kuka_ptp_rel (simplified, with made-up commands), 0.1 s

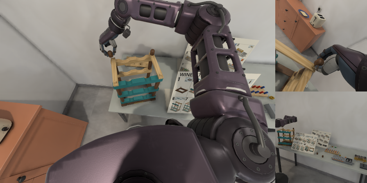R joints 97 28 -92 87 112 -58 -28, 512 28 321, 0 1 -100, 12 99 1, 15, tips 13 26 104, 20 55 105, 6 53 105, -9 36 47, -18 35 43. Torso joints 721. Base. Camera 113 -16 641, 44 -10 -89, -23 -97 0

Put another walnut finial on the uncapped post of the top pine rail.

PTP_REL {A1 -0.65, A2 0.26, A3 0.28, A4 -0.29, A5 0.55, A6 0.03, A7 -0.71}
GRIP(0.1)
